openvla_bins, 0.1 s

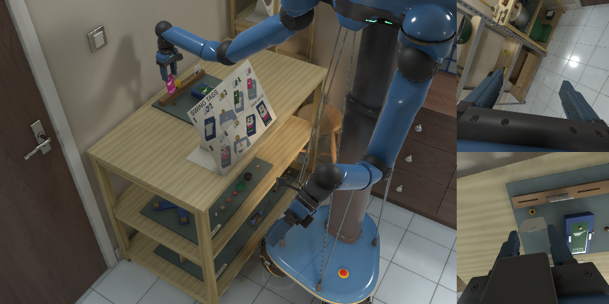R -262 -343 2120, 2 72 69, 58 -57 58, 50. L 124 236 1298, -65 76 7, 19 7 98, 94. Base. Camera 1380, -4 -72 -69

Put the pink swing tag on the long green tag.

143 125 133 120 136 121 130 128 128 128 128 128 128 255 128 128 128
